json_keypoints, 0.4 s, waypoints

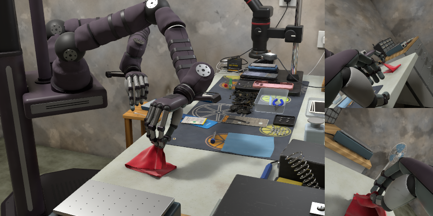R 202 -783 78, -43 -26 -86, -77 -40 50, 0, tips 15 35 140, 21 47 142, 4 46 141, -13 42 136, -28 45 121. L 225 -434 75, -17 -65 -74, 9 74 -67, 30, tips 15 -20 140, 21 -65 141, 4 -65 141, -13 -65 136, -27 -68 121. Camera -153 -1778 564, 32 88 -34, 94 -35 -3
{"right": {"points": [253.1, -750.8, 181.7, 209.3, -778.5, 73.0, 194.0, -786.6, 83.1], "thumb": [14.7, 35.0, 140.5], "index": [21.5, 47.2, 141.8], "middle": [4.3, 46.1, 141.4], "ring": [-12.7, 42.1, 135.8], "little": [-27.9, 44.6, 121.0]}, "left": {"points": [245.0, -356.0, 163.4, 227.0, -415.8, 57.9, 222.7, -452.4, 91.1], "thumb": [14.5, -19.9, 139.7], "index": [21.3, -64.5, 140.6], "middle": [3.7, -64.6, 140.7], "ring": [-12.6, -64.9, 136.1], "little": [-27.3, -67.7, 120.6]}}

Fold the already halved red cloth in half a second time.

{"right": {"points": [235.9, -744.6, 206.2, 189.3, -772.1, 98.6, 173.9, -779.5, 109.1], "thumb": [16.6, 55.1, 133.6], "index": [19.5, 35.3, 136.0], "middle": [4.7, 39.2, 138.1], "ring": [-12.7, 42.0, 135.8]}, "left": {"points": [244.8, -355.8, 163.5, 226.9, -415.6, 58.1, 222.6, -452.3, 91.3], "thumb": [14.7, -20.5, 139.7], "index": [21.3, -64.6, 140.6], "middle": [3.8, -64.6, 140.7], "ring": [-12.6, -65.0, 136.1], "little": [-27.3, -67.9, 120.6]}}
